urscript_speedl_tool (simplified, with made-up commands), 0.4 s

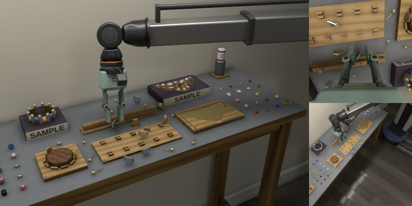R -114 527 841, 2 96 -28, -91 -9 -40, 24. Base. Camera 1447, 0 50 87, 100 0 0

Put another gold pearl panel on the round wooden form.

speedl(in_tool([-0.032, -0.108, -0.005, 0.04, 0.50, 0.27]), a=5)
rq_move(191)
set_base([0.000, 0.000, 0.000])
